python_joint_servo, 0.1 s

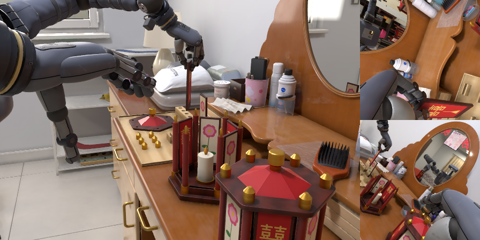R joints 77 109 -70 123 146 -42 -54, 401 -330 322, 33 37 -86, 58 64 50, 96, tips 15 -12 123, 21 106 124, 4 106 125, -13 107 122, -28 104 102. L joints 121 59 -116 110 68 -65 35, 574 310 273, 10 33 -94, -97 26 -1, 1, tips 15 -38 124, 24 -54 126, 6 -54 126, -10 -42 57, -22 -42 52. Torso joints 650. Base. Camera 464 -749 462, 7 94 -32, 100 -7 1
right.servo_j([1.346, 1.905, -1.219, 2.155, 2.549, -0.731, -0.936])
right.gripper.move(0.096)
right.move_thumb(0.015, -0.012, 0.123)
right.move_index(0.021, 0.106, 0.124)
right.move_middle(0.004, 0.106, 0.125)
right.move_ring(-0.013, 0.107, 0.122)
right.move_little(-0.028, 0.104, 0.102)
left.servo_j([2.116, 1.036, -2.016, 1.921, 1.179, -1.140, 0.610])
left.gripper.move(0.001)
left.move_thumb(0.015, -0.038, 0.124)
left.move_index(0.024, -0.054, 0.126)
left.move_middle(0.006, -0.054, 0.126)
left.move_ring(-0.010, -0.042, 0.057)
left.move_little(-0.022, -0.042, 0.052)
torso.move(0.650)
base.move(0.000, 0.000, 0.000)

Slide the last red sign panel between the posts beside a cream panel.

left.servo_j([2.123, 1.017, -1.968, 1.921, 1.271, -1.092, 0.467])
left.gripper.move(0.000)
left.move_thumb(0.017, -0.054, 0.118)
left.move_index(0.022, -0.045, 0.122)
left.move_middle(0.005, -0.046, 0.121)
left.move_little(-0.021, -0.041, 0.052)
